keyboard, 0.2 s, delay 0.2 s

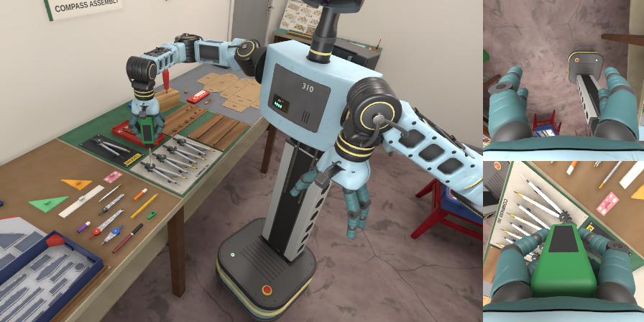R -256 567 819, -1 100 0, -99 -1 -17, 35, tips 19 -25 130, 19 26 131, -19 24 130, -19 -23 130. L 214 399 381, -1 100 0, -68 0 73, 112, tips 19 66 131, 19 -66 131, -19 -66 131, -19 66 131. Base. Camera 731, 7 62 78, 99 -11 0

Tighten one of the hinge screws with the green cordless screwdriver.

R> x15 middle 0 3 3 ring 0 -1 1
